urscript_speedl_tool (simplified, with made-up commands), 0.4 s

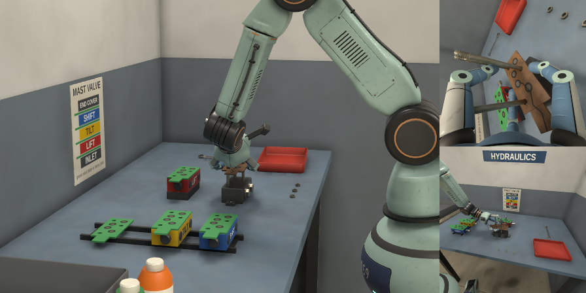R 43 398 1651, 13 46 88, -7 89 -45, 60, tips 0 -36 147, 34 20 147, -34 20 147. Base. Camera 505, 0 22 98, 100 0 0

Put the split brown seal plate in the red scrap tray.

speedl(in_tool([-0.001, -0.017, -0.008, 0.07, 0.01, 0.01]), a=5)
rq_move(174)
set_thumb([0.000, 0.000, 0.000])
set_index([-0.003, -0.002, 0.000])
set_middle([0.005, -0.003, -0.001])
set_base([0.000, 0.000, 0.000])
